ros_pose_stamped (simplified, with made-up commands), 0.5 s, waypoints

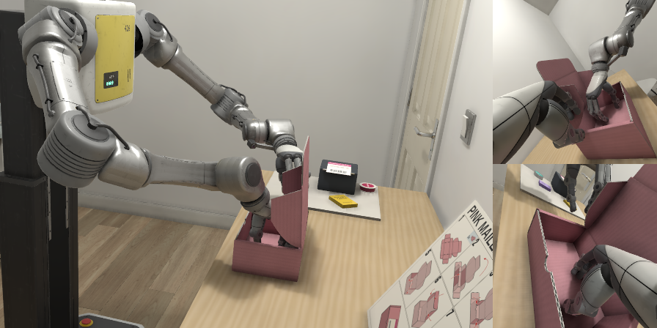R 611 -184 19, 6 -2 -100, 67 74 2, 50, tips 13 17 134, 24 84 135, 7 84 136, -12 84 131. L 622 -32 115, 22 -52 -82, -38 73 -56, 27, tips 15 -28 134, 25 -73 136, 6 -70 134, -11 -74 131. Base. Camera 753 -1254 559, -19 94 -30, 97 23 9
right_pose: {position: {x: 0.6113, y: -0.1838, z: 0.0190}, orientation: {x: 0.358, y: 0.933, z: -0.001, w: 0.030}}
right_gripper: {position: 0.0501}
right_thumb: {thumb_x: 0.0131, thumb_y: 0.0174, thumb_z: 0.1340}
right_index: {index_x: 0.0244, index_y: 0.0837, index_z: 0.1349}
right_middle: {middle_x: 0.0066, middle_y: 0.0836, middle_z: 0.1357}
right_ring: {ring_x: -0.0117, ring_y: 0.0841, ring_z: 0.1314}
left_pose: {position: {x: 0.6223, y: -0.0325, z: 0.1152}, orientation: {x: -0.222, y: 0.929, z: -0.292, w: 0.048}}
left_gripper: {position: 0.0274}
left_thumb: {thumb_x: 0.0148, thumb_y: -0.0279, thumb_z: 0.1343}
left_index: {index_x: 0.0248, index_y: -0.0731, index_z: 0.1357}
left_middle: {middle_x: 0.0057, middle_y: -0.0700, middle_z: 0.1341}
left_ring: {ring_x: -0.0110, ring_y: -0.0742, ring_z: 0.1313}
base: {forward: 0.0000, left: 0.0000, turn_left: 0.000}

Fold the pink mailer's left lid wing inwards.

right_pose: {position: {x: 0.6109, y: -0.1854, z: 0.0041}, orientation: {x: 0.359, y: 0.933, z: 0.013, w: 0.031}}
right_gripper: {position: 0.0344}
right_thumb: {thumb_x: 0.0141, thumb_y: 0.0227, thumb_z: 0.1344}
right_index: {index_x: 0.0244, index_y: 0.0839, index_z: 0.1349}
right_ring: {ring_x: -0.0117, ring_y: 0.0842, ring_z: 0.1314}
left_pose: {position: {x: 0.6301, y: -0.0854, z: 0.1046}, orientation: {x: -0.208, y: 0.922, z: -0.265, w: 0.189}}
left_gripper: {position: 0.0301}
left_thumb: {thumb_x: 0.0150, thumb_y: -0.0278, thumb_z: 0.1343}
left_index: {index_x: 0.0249, index_y: -0.0741, index_z: 0.1358}
left_middle: {middle_x: 0.0069, middle_y: -0.0751, middle_z: 0.1358}
